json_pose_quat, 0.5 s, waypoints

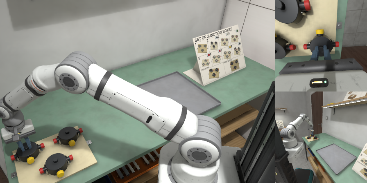R 731 -100 62, 0 -1 -100, 78 62 0, 16. Base. Camera 189 457 824, 9 -79 -60, -99 -12 0
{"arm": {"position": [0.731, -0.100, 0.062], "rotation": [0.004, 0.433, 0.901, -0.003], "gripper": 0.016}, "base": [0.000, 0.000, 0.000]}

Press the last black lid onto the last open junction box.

{"arm": {"position": [0.732, -0.100, 0.063], "gripper": 0.030}}
